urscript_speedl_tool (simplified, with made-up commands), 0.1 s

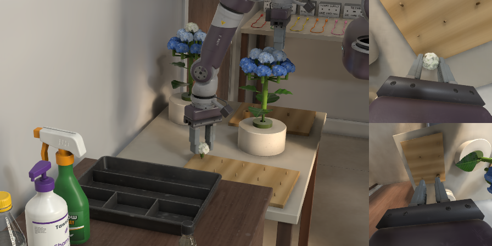R 306 467 1844, 1 100 0, -30 0 -95, 25. L 62 676 1526, 0 100 1, -85 0 -53, 38. Base. Camera 1446, 1 37 93, 100 -2 0

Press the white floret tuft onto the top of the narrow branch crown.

right: speedl(in_tool([0.000, 0.000, 0.000, 0.00, 0.00, 0.00]), a=5)
right: rq_move(188)
left: speedl(in_tool([-0.005, -0.002, -0.170, 0.00, 0.00, 0.00]), a=5)
left: rq_move(178)
set_base([0.000, 0.000, 0.00])
